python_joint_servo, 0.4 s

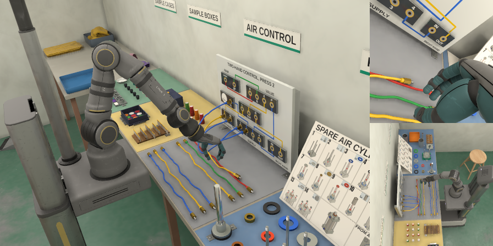R joints -20 13 -43 137 -50 -7 58, 417 -136 122, 0 0 -100, 90 -43 0, 22, tips 12 22 104, 18 57 105, 3 56 105. Torso joints 581. Base. Camera -81 -1130 881, 33 81 -48, 89 -43 -12
arm.servo_j([-0.351, 0.231, -0.751, 2.396, -0.881, -0.118, 1.021])
arm.gripper.move(0.022)
arm.move_thumb(0.012, 0.022, 0.104)
arm.move_index(0.018, 0.057, 0.105)
arm.move_middle(0.003, 0.056, 0.105)
torso.move(0.581)
base.move(0.000, 0.000, 0.000)

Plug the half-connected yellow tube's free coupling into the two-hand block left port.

arm.servo_j([0.040, 0.539, -0.523, 2.023, -1.539, -0.497, 1.303])
